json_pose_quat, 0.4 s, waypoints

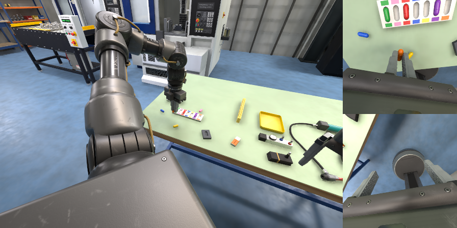R 455 53 236, 0 0 -100, 0 -100 0, 110. L 357 611 84, -1 1 -100, 31 -95 -1, 12. Camera 87 78 529, 33 71 -63, 90 -43 0
{"right": {"position": [0.455, 0.053, 0.236], "rotation": [0.001, 1.000, 0.000, 0.000], "gripper": 0.110}, "left": {"position": [0.357, 0.611, 0.084], "rotation": [0.004, -0.987, -0.158, 0.003], "gripper": 0.012}}

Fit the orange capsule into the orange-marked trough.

{"right": {"position": [0.454, 0.052, 0.236], "rotation": [0.000, 1.000, -0.001, 0.000]}, "left": {"position": [0.472, 0.576, 0.070], "rotation": [0.000, -0.963, -0.270, 0.001], "gripper": 0.010}}
